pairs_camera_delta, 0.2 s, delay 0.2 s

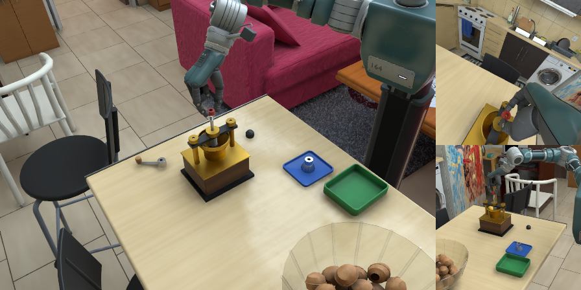R -17 -86 936, 20 84 50, -84 41 -36, 6, tips 15 32 124, 15 62 124, 6 44 64, -10 41 57, -21 41 52. Camera 796, -7 -74 -67

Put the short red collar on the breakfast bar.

position x=+44 y=+28 z=-34 rotation rx=+1.0 ry=+4.6 rz=+4.3 grip=-1 thumb thumb_x=-1 thumb_y=+1 thumb_z=-1 index index_x=+0 index_y=-1 index_z=+0 middle middle_x=+0 middle_y=+1 middle_z=+2 ring ring_x=+0 ring_y=+1 ring_z=+1 little little_x=+0 little_y=+0 little_z=+1
